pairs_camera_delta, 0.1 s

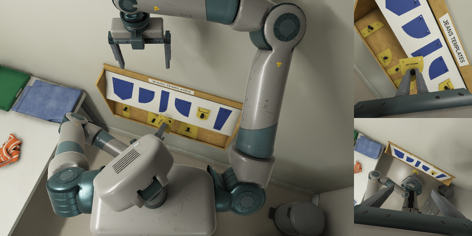R -99 -167 769, 0 39 92, 100 -1 0, 128. L -70 45 1254, 29 -59 76, 48 -60 -64, 17. Camera 2142, 0 -39 -92

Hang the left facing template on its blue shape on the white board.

R: position x=+0 y=+0 z=+0 rotation rx=+0.0 ry=+0.1 rz=+0.0 | L: position x=-55 y=-45 z=-12 rotation rx=+7.9 ry=-17.2 rz=+22.0 grip=-16
